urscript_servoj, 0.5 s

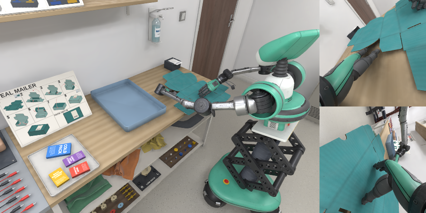R joints 76 50 -79 118 60 -42 -29, 508 -31 795, 50 2 -86, 1 100 3, 96, tips 15 -14 122, 20 106 124, 4 106 126, -13 107 122, -28 104 102. L joints 72 24 -34 37 86 -71 -73, 697 222 758, 8 -16 -98, -44 88 -18, 46, tips 69 -88 87, 34 -144 97, 6 -155 101, -23 -148 93, -49 -123 82. Torso joints 167. Base. Camera -104 1180 1643, 53 -59 -61, -72 -70 5
servoj([1.3240, 0.8776, -1.3844, 2.0512, 1.0434, -0.7271, -0.5070]) # right
rq_move(0) # right
set_thumb([0.015, -0.014, 0.122]) # right
set_index([0.020, 0.106, 0.124]) # right
set_middle([0.004, 0.106, 0.126]) # right
set_ring([-0.013, 0.107, 0.122]) # right
set_little([-0.028, 0.104, 0.102]) # right
servoj([1.2605, 0.4235, -0.5929, 0.6466, 1.4954, -1.2369, -1.2670]) # left
rq_move(132) # left
set_thumb([0.069, -0.088, 0.087]) # left
set_index([0.034, -0.144, 0.097]) # left
set_middle([0.006, -0.155, 0.101]) # left
set_ring([-0.023, -0.148, 0.093]) # left
set_little([-0.049, -0.123, 0.082]) # left
set_torso([0.167])
set_base([0.000, 0.000, 0.0000])

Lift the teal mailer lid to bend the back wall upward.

servoj([1.3080, 0.8699, -1.3945, 2.0281, 1.0342, -0.7100, -0.5188]) # right
set_thumb([0.016, -0.011, 0.123]) # right
set_index([0.021, 0.106, 0.124]) # right
servoj([1.2707, 0.4154, -0.5930, 0.6246, 1.4967, -1.2379, -1.2776]) # left
rq_move(128) # left
set_thumb([0.068, -0.088, 0.086]) # left
set_index([0.035, -0.149, 0.088]) # left
set_middle([0.006, -0.157, 0.097]) # left
set_ring([-0.023, -0.147, 0.094]) # left
